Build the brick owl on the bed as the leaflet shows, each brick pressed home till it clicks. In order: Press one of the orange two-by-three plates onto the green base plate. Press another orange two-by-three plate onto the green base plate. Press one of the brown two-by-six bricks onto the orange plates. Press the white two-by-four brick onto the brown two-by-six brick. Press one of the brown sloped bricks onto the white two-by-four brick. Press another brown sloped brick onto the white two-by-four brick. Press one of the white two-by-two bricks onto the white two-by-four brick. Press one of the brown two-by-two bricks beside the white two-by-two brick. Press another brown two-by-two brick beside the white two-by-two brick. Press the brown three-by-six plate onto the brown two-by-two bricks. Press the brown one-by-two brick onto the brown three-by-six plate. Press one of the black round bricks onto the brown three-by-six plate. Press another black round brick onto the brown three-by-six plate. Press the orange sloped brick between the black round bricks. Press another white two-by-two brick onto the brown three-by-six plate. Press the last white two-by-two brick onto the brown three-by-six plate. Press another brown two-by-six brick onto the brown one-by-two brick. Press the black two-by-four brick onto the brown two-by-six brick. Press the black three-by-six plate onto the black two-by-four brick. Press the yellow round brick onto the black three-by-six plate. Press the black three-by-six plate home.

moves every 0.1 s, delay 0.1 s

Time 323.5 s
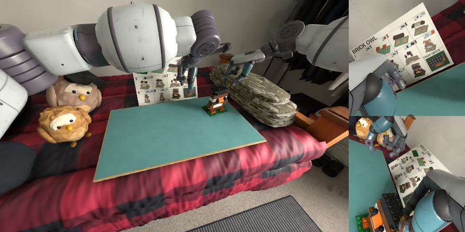C542 R571568394483598507409482537001t522544653i524575654m509556578e653517283 L512568376500600500537500407038t522482643i522402645m509446593e411519315

R499506498
R500506500
R500506500
R500506500
hold
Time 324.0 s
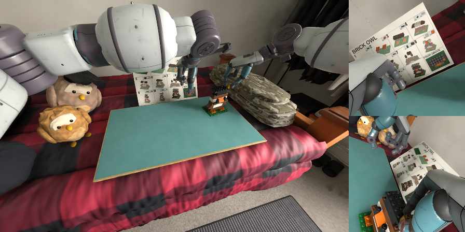C542 R570571393485599506409484537001t522544653i524575654m509556578e653517283 L512568376500600500537500407038t522482643i522402645m509446593e411519315

hold
hold
R500500500
R500497500
R501497500
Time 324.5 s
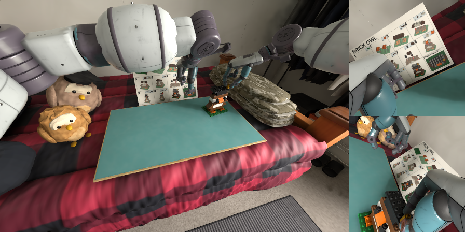C542 R570571393485599506409484537001t521544653i524575654m509556578e653517283 L512568376500600500537500407038t522482643i522402645m509446593e411520315

R501499499501500501500
R501502499
R501503499
R500503500
R500504500
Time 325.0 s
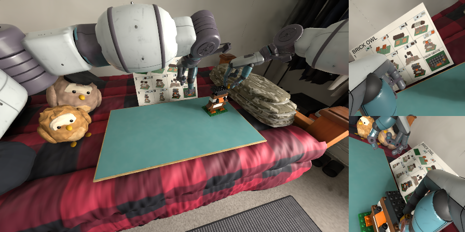C542 R571571393484598507409482537001t522544653i524575654m509556578e654517282 L512568376500600500537500407038t522482643i522402645m509446593e411520315

hold
hold
hold
R500501501t501504499i501496499
R500500501t499500500i500499500
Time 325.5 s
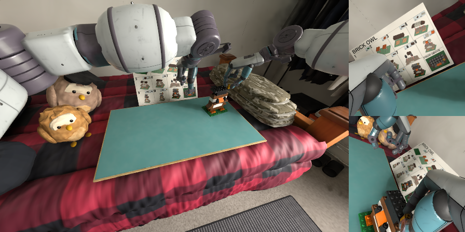C542 R571571393484598507409482537001t522544653i524575654m509556578e654518282 L512568376500600500537500407038t522482643i522402645m509446593e411520315

Rt500499500i500501500
R499500500
R500499500t500499500i500501500
R500498500i500501500
Rt500496500i499504500
